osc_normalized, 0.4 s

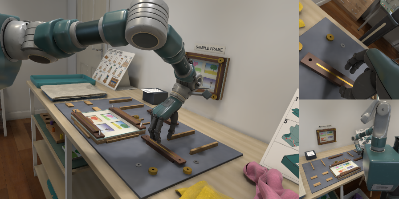R 68 -563 862, 1 0 -100, -57 82 0, 38, tips 15 20 124, 24 73 125, 6 73 125, -10 40 66, -21 39 59. Base. Camera -624 -460 1188, 96 -6 -27, -3 -99 10

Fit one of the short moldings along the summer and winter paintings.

[-0.031, 0.009, -0.105, -0.005, -0.013, -0.001, 0.20, 0.000, 0.000, 0.000, 0.000, 0.000, 0.000, 0.000, 0.000, 0.000, 0.000, 0.000, 0.000, 0.000, 0.000, 0.000, 0.000, 0.000, 0.000]
